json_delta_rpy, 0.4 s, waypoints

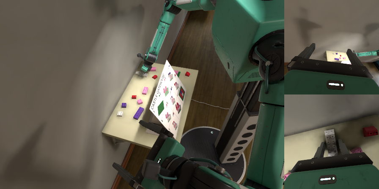R 496 -518 21, 40 -21 -89, -46 -89 0, 46. L 537 420 636, 65 -68 -34, -61 -73 30, 110. Base. Camera 491 637 1065, 1 -66 -75, -99 7 -8

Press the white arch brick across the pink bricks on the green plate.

{"right": {"position": {"x": 0.4, "y": 0.4, "z": 3.1}, "grip": 0.18}, "left": {"position": {"x": -0.1, "y": 0.0, "z": 0.0}, "rotation": {"roll": 0.0, "pitch": -0.1, "yaw": 0.0}}}
